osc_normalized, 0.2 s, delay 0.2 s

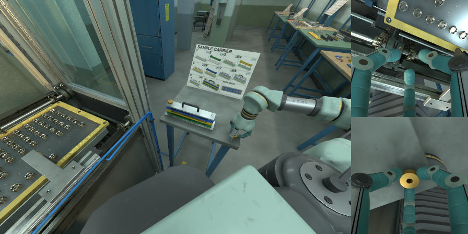R 263 -465 22, 0 0 -100, -95 31 0, 25, tips 0 -21 146, 18 10 145, -18 10 146. L 349 470 226, 0 0 -100, 100 2 0, 32, tips 0 24 147, 21 -12 147, -20 -12 147. Base. Head -27 47. Camera 94 -36 530, 61 -31 -73, -45 -89 0

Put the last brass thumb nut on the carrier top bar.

[0.055, 0.028, 0.111, 0.001, -0.001, 0.499, 0.86, 0.000, 0.000, 0.000, -0.010, -0.006, 0.000, 0.009, -0.004, -0.004, 0.000, 0.000, 0.000, 0.000, 0.000, 0.000, 0.56, 0.000, 0.000, 0.000, 0.000, 0.000, 0.000, 0.000, 0.000, 0.000, 0.000, 0.000, 0.000, 0.000, 0.000]
